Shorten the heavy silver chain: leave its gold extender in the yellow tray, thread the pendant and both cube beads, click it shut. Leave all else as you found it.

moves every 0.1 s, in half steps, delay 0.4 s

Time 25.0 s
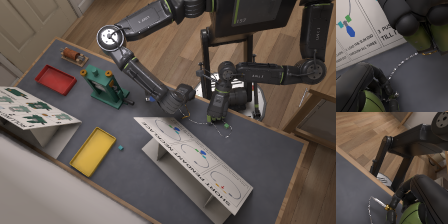C565 R484745374500600500544500590000t518537606i519555608m506545563r490543556l478542551e429670399 L516756361499600501537499593004t519466606i518439608m506455563r490458556l478458551e603711380

R490444502496536492500 L537472478521478525500t499501501m500500506r500501506l500501503e552492497
R490448502496538492500 L537476478521478525500m500500505l500500502
R492450498496538494500 L537476480521480525500m500500504r500499503
R496454492496538496500 L539476480521480523500r500500502l501500502
R503460486494538498500 L541476478521478523500
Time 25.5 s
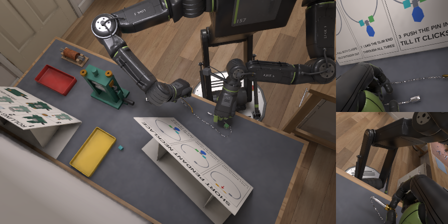C565 R481733374506600496566499575000t518537606i519555608m506545563r490543556l478542551e423668414 L521746357485598511525493596006t518468606i518438608m506456569r490460561l478460555e613708377

R507470478494536500500 L541478478521478523500m500500501l500500502
R511478473494536502500 L541478478521478525500
R516484465492538504500 L539476478521478525500l500500501e535520524
R520490461492538506500 L539476480519480523500
R522492461492536508500 L539478482519480523500
